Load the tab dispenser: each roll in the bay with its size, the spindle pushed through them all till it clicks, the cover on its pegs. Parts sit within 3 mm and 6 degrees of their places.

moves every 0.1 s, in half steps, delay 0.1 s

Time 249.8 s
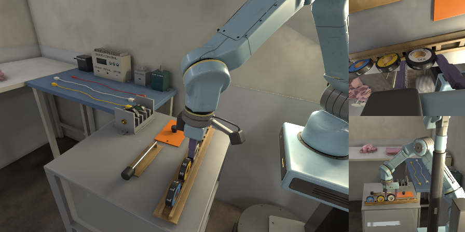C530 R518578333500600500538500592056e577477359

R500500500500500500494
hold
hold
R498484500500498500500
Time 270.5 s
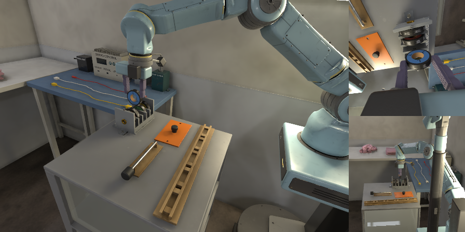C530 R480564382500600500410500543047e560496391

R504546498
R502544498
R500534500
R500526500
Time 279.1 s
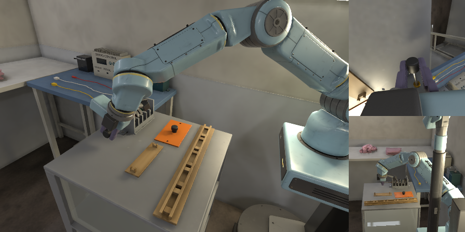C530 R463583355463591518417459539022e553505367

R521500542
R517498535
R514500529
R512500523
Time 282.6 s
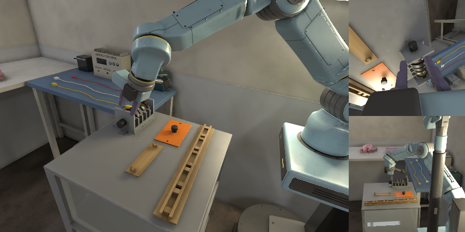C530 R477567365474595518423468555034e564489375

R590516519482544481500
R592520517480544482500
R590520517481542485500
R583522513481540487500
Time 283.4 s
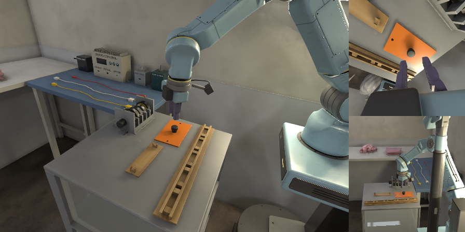C530 R509575370499600501461499592030e575477384

R502516500
hold
hold
hold
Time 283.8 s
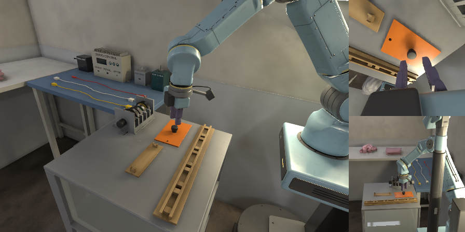C530 R510579370500600500462500592030e573478384

hold
R500510500
R498522500
R498532500
R498534498
R500526498
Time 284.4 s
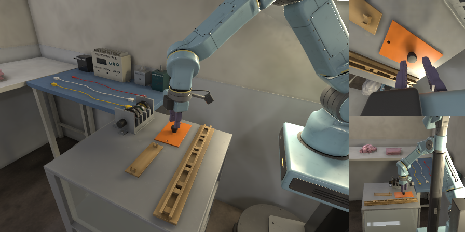C530 R509583370500600500462500592030e571480384

R500516500
hold
R500502500
R500500500500500500470
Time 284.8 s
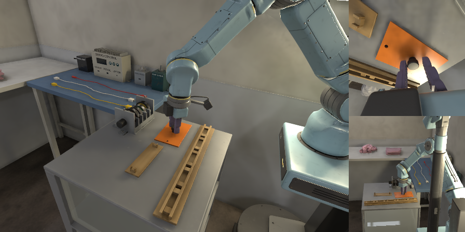C530 R509587370500600500462500592030e570482384

hold
hold
hold
hold
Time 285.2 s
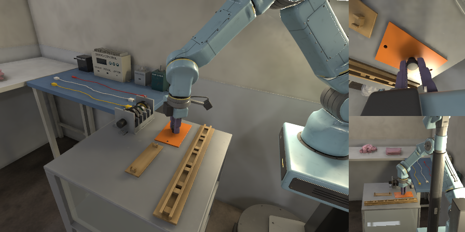C530 R509587370500600500462500592021e570482384

hold
hold
hold
R500484500
R500464500
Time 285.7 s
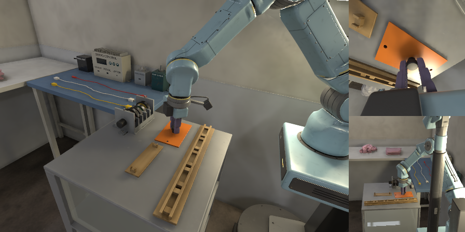C530 R509587370500600500462500592020e569482384

R500438500
R496418500500502500500
R483406507
R463410515500502500500
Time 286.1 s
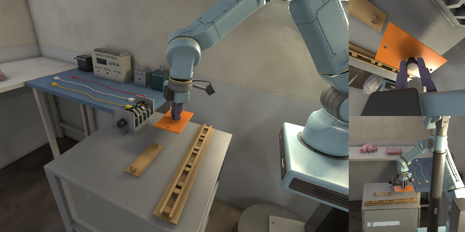C530 R509572370500600500463499593020e575477384

R432444526498504498500
R406482534
R397506536500504500500
R402508534
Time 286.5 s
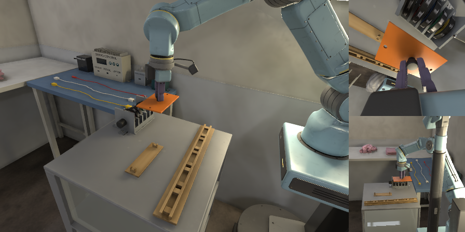C530 R493562376501600500465501594020e571481385

R418506527
R436510521500502500500
R461514513
R480518506
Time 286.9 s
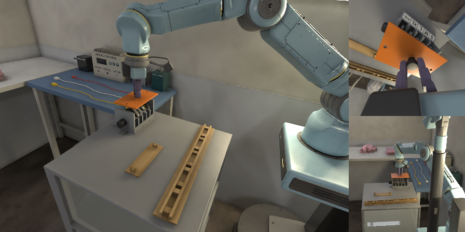C530 R477563382500600500466500594020e558497386

R496512502
hold
hold
R500498500
hold
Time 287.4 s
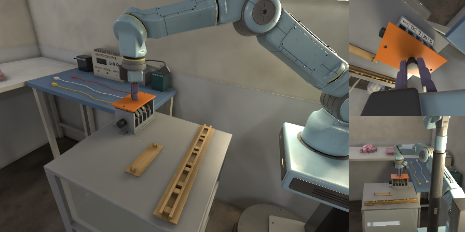C530 R475566382500600500467500594020e556501386

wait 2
R500504500
R502506500500500502500
R502506500
R504502500
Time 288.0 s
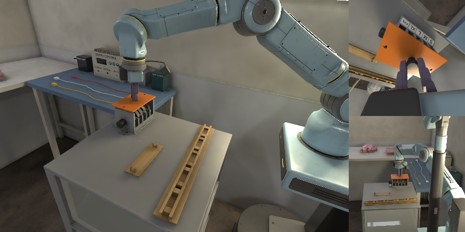C530 R476566382500600500467500594020e556500386

hold
R502500504
R500500504
R498500502
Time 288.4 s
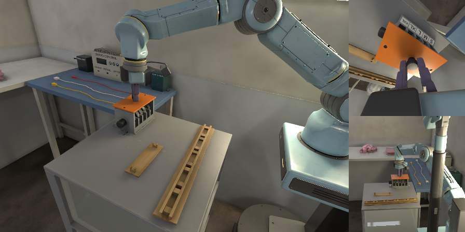C530 R476567382499600500467500594020e556500386

R496500500
R498500498
hold
R502502498
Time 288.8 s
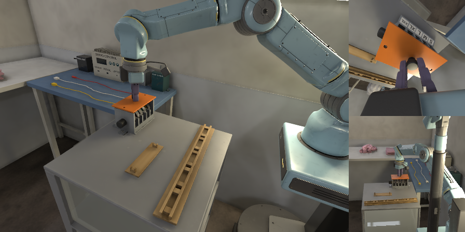C530 R476567382500600500467500594020e556500386

R502506500
R500508500
hold
hold
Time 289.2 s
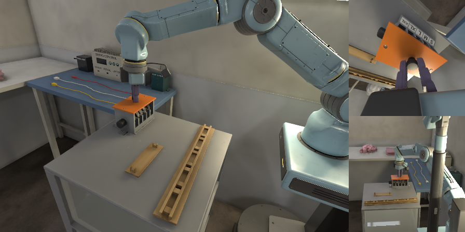C530 R476568382499600500466500594020e556500386

hold
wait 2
R500500502500500500515
R500500502500500500509
hold
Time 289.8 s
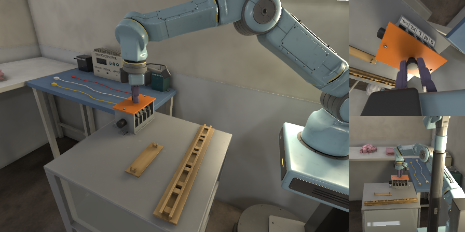C530 R476568382499600500466500594022e556500386

hold
R502492498
R502478498
R506458496
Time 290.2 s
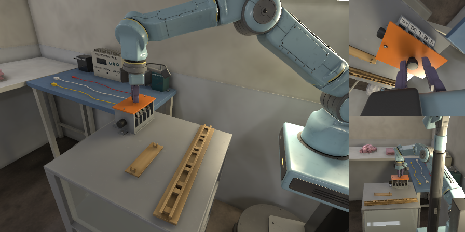C530 R476568382499600500467500594030e556500386

R509436493
R523426486
R542430479
R550440474
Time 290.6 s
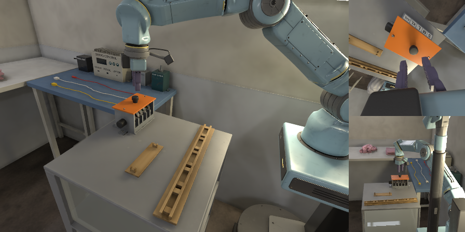C530 R479555381499600500467500594030e560494385

R546452476
R537466481
R523480490
R512490495
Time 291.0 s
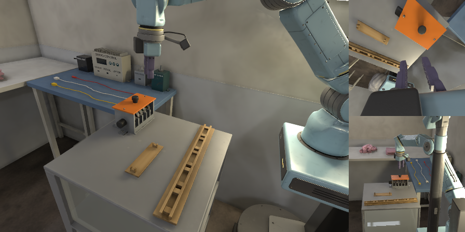C530 R488545376499600500467500594030e569482383

hold
hold
hold
R500500500
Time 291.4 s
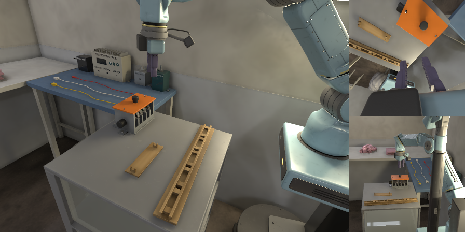C530 R490543375499600500467500594030e571481383

hold
hold
hold
hold
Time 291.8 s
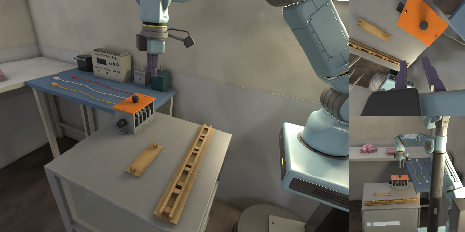C530 R490543375499600500466500594030e571481383

hold
hold
hold
hold
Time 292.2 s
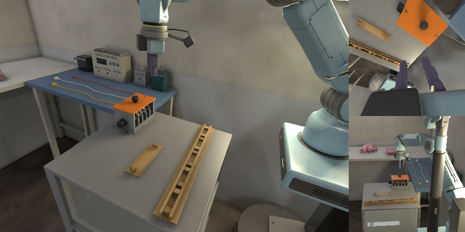C530 R490543375499600500466500594030e571481383

done
